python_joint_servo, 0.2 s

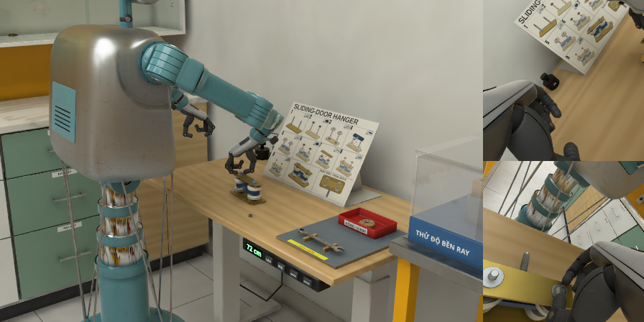R joints 66 13 -82 56 101 -84 -110, 431 -67 67, 0 1 -100, -85 53 0, 8, tips 17 30 106, 18 64 108, 6 43 74. L joints 55 59 -78 125 29 -59 57, 428 194 142, 0 0 -100, -94 34 0, 27, tips 16 -18 106, 17 -76 107, 6 -44 74. Torso joints 323. Base. Camera -743 -1645 749, 57 76 -31, 80 -60 0
right.servo_j([1.146, 0.227, -1.435, 0.981, 1.760, -1.470, -1.924])
right.gripper.move(0.008)
right.move_thumb(0.017, 0.030, 0.106)
right.move_index(0.018, 0.064, 0.108)
right.move_middle(0.006, 0.043, 0.074)
left.servo_j([0.960, 1.028, -1.360, 2.183, 0.498, -1.025, 0.988])
left.gripper.move(0.027)
left.move_thumb(0.016, -0.018, 0.106)
left.move_index(0.017, -0.076, 0.107)
left.move_middle(0.006, -0.044, 0.074)
torso.move(0.323)
base.move(0.000, 0.000, 0.000)

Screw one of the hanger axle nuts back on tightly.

right.servo_j([1.200, 0.032, -1.529, 0.758, 1.670, -1.698, -2.364])
right.gripper.move(0.009)
right.move_thumb(0.018, 0.030, 0.106)
left.servo_j([0.960, 1.029, -1.360, 2.183, 0.498, -1.023, 0.988])
left.move_index(0.016, -0.077, 0.108)
